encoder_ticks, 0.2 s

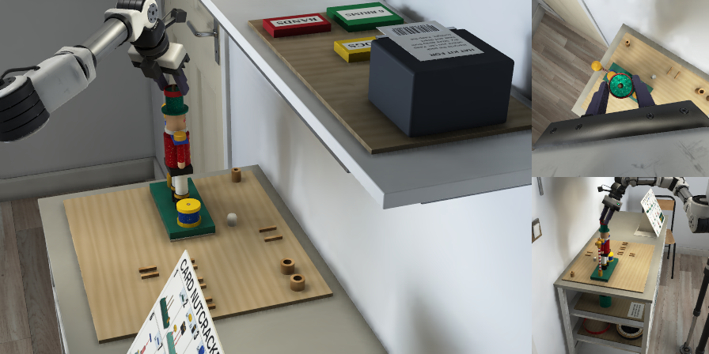R joints 71 104 -74 117 -73 68 6, 721 12 320, 35 35 -87, 69 -72 0, 42. Torso joints 678. Base. Camera 351 -1685 1044, 28 83 -48, 95 -32 -1
2851,3235,1206,3379,1221,2818,2119,42,678,0,0,2048

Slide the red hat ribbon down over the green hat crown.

2852,3233,1199,3386,1211,2811,2122,41,678,0,0,2048
